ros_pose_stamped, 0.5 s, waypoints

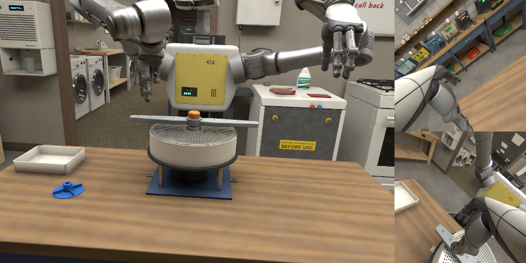R 550 -136 1079, 0 -1 -100, -97 -22 0, 57, tips 13 14 134, 25 87 135, 6 88 135, -11 43 71. L 673 327 1184, 0 0 -100, -100 0 0, 104, tips 9 10 133, 26 -112 135, 6 -113 135, -11 -44 71. Base. Camera 1382 57 1245, -95 -5 -31, -6 100 4
right_pose: {position: {x: 0.5501, y: -0.1359, z: 1.0789}, orientation: {x: 0.782, y: -0.623, z: 0.002, w: 0.003}}
right_gripper: {position: 0.0568}
right_thumb: {thumb_x: 0.0127, thumb_y: 0.0145, thumb_z: 0.1341}
right_index: {index_x: 0.0255, index_y: 0.0875, index_z: 0.1355}
right_middle: {middle_x: 0.0064, middle_y: 0.0875, middle_z: 0.1350}
right_ring: {ring_x: -0.0109, ring_y: 0.0434, ring_z: 0.0714}
left_pose: {position: {x: 0.6727, y: 0.3273, z: 1.1845}, orientation: {x: 0.707, y: -0.707, z: -0.001, w: 0.001}}
left_gripper: {position: 0.1037}
left_thumb: {thumb_x: 0.0087, thumb_y: 0.0101, thumb_z: 0.1330}
left_index: {index_x: 0.0258, index_y: -0.1124, index_z: 0.1349}
left_middle: {middle_x: 0.0065, middle_y: -0.1126, middle_z: 0.1353}
left_ring: {ring_x: -0.0106, ring_y: -0.0435, ring_z: 0.0713}
base: {forward: 0.0000, left: 0.0000, turn_left: 0.000}

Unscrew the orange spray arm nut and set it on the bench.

right_pose: {position: {x: 0.5501, y: -0.0595, z: 1.0791}, orientation: {x: 0.433, y: -0.902, z: -0.002, w: 0.001}}
right_thumb: {thumb_x: 0.0122, thumb_y: 0.0143, thumb_z: 0.1340}
right_index: {index_x: 0.0255, index_y: 0.0873, index_z: 0.1355}
right_middle: {middle_x: 0.0064, middle_y: 0.0874, middle_z: 0.1350}
right_ring: {ring_x: -0.0110, ring_y: 0.0438, ring_z: 0.0718}
left_pose: {position: {x: 0.6727, y: 0.3270, z: 1.1845}, orientation: {x: 0.707, y: -0.707, z: -0.001, w: 0.000}}
left_thumb: {thumb_x: 0.0088, thumb_y: 0.0100, thumb_z: 0.1331}
left_index: {index_x: 0.0259, index_y: -0.1124, index_z: 0.1348}
left_ring: {ring_x: -0.0109, ring_y: -0.0439, ring_z: 0.0716}
base: {forward: 0.0007, left: -0.0009, turn_left: -0.001}
